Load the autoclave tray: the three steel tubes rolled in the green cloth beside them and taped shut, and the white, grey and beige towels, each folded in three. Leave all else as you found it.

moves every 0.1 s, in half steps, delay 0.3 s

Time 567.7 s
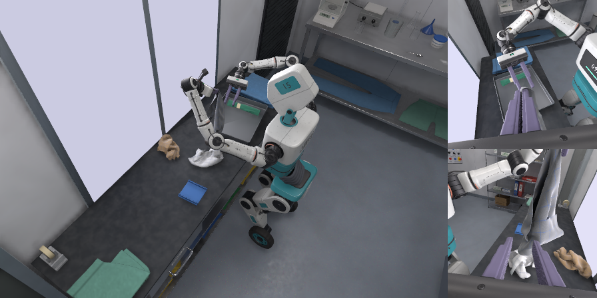C551 R521829602467539414407500536041e617792661 L500786583550564559577499436003e499798503

hold
hold
hold
hold
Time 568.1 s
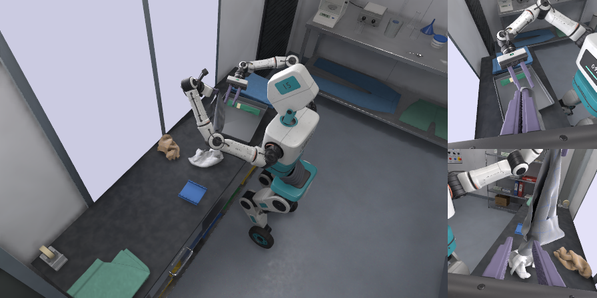C551 R521829602467539414407500536041e617792661 L500786583550564559577499436003e499798503

hold
hold
hold
hold
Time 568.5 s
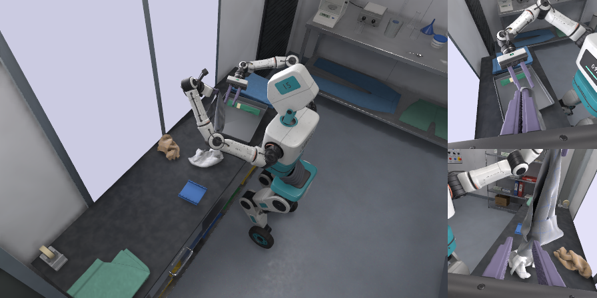C551 R521829602467539414407500536041e617792661 L500786583550564559577499436003e499798503

hold
hold
R507508497
R514514492
R518520489
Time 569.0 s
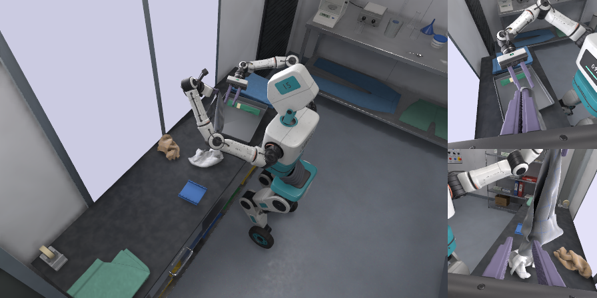C551 R521829602467539414407500536041e617792661 L500786583550564559577499436003e499798503

R520522489500500500503
R520524489
R520526489
R518526489
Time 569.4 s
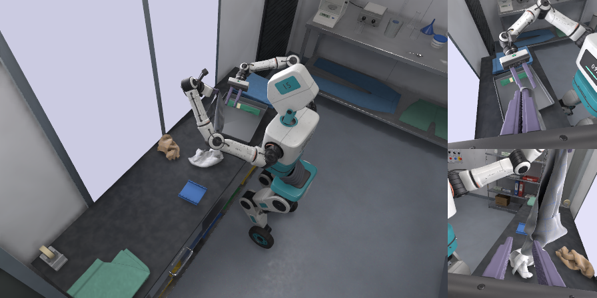C551 R523831601467539414407500536041e620792662 L500786583550564559577499436003e499798503

R516522489
R508520487
R503518482
R496518475
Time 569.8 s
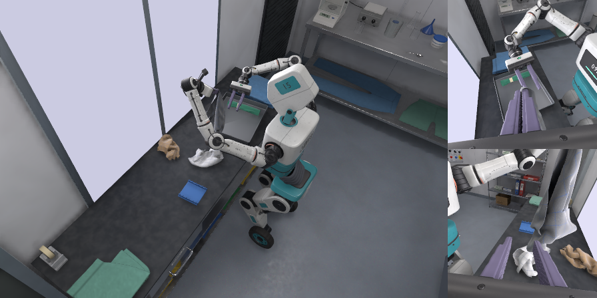C551 R528837598467539414407500536044e623794664 L500786583550564559577499436003e499798503

R491518470
R487516467
R485514467
R486510473
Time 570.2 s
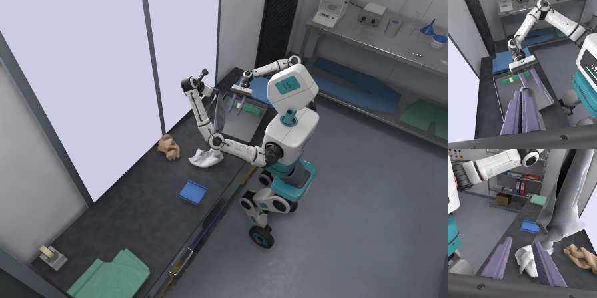C551 R529841594467539414407500536044e622795665 L500786583550564559577499436003e499798503

R489508480
R490504488
R489502494
R486500500
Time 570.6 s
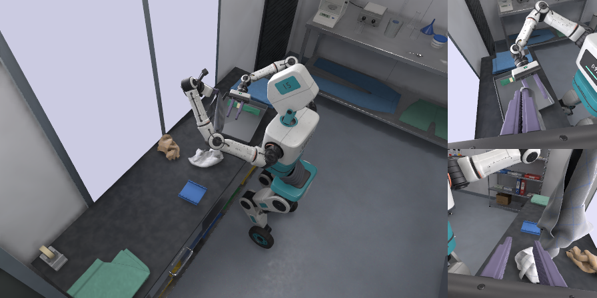C551 R526844587467539414407500536044e618796664 L500786583550564559577499436003e499798503

R483500503
R481500505
R479502506
R478500508
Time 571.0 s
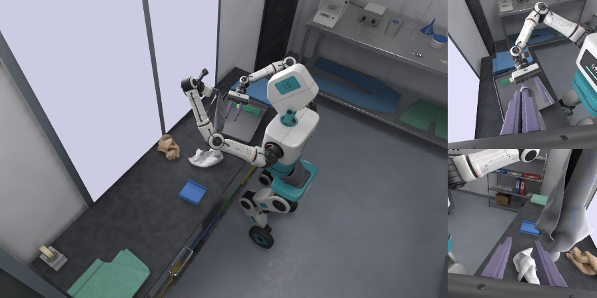C551 R523845586467539414407500536044e615796663 L500786583550564559577499436003e499798503

R478500510
R478502510
R480502509
R482500509
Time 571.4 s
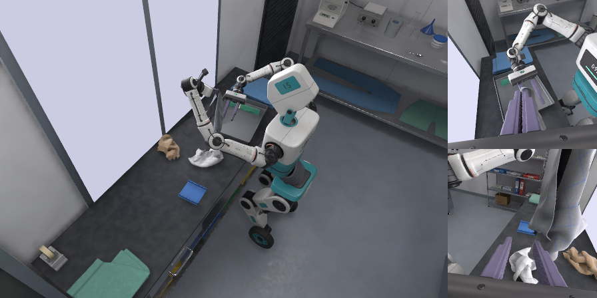C551 R519845587467539414407500536044e611797662 L500786583550564559577499436003e499798503

R485500508
R489500504
R493500503
hold
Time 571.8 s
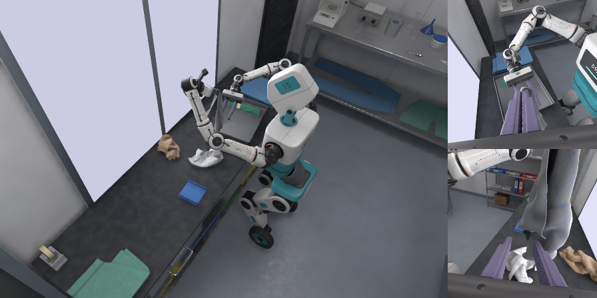C551 R514845589467539414407500536044e608799660 L500786583550564559577499436003e499798503

R500500502
hold
hold
hold
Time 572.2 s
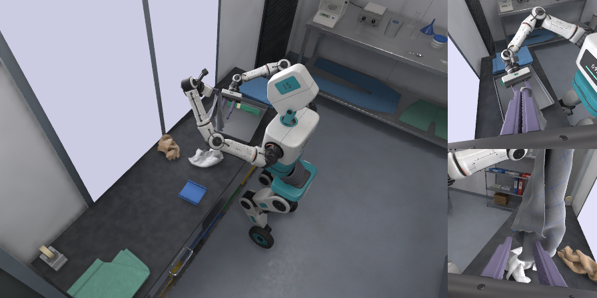C551 R513845590467539414407500536044e606799660 L500786583550564559577499436003e499798503

hold
hold
hold
hold
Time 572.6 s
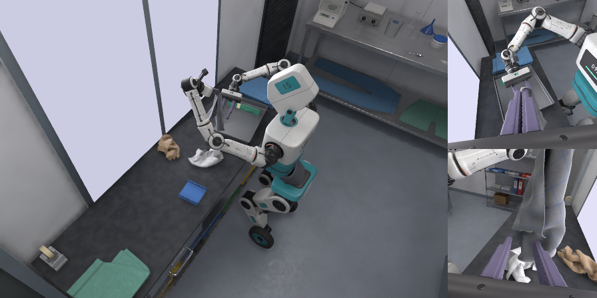C551 R513845590467539414407500536044e606799660 L500786583550564559577499436003e499798503

hold
hold
hold
hold
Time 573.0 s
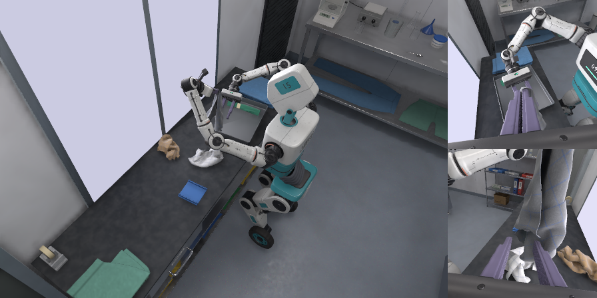C551 R513845590467539414407500536044e606799660 L500786583550564559577499436003e499798503

hold
hold
hold
hold
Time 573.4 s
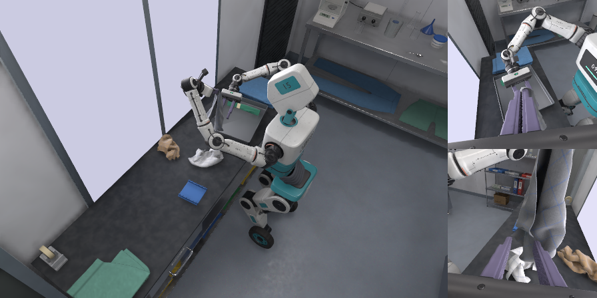C551 R513845590467539414407500536044e607799660 L500786583550564559577499436003e499798503

hold
hold
hold
hold
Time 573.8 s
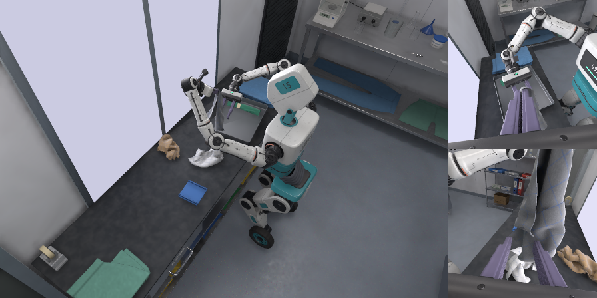C551 R513845590467539414407500536044e607799660 L500786583550564559577499436003e499798503

hold
hold
hold
hold
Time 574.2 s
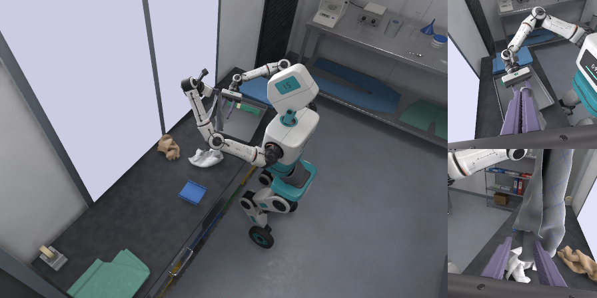C551 R513845590467539414407500536044e607799660 L500786583550564559577499436003e499798503

hold
hold
hold
hold
hold
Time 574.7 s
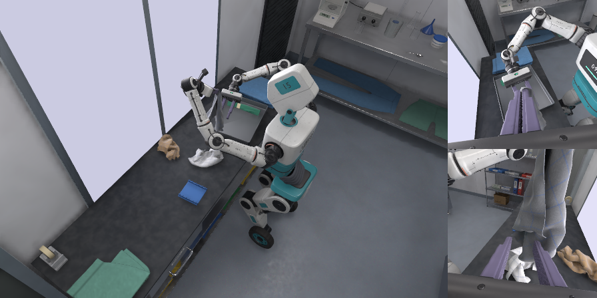C551 R513845590467539414407500536044e607799660 L500786583550564559577499436003e499798503

hold
hold
hold
hold
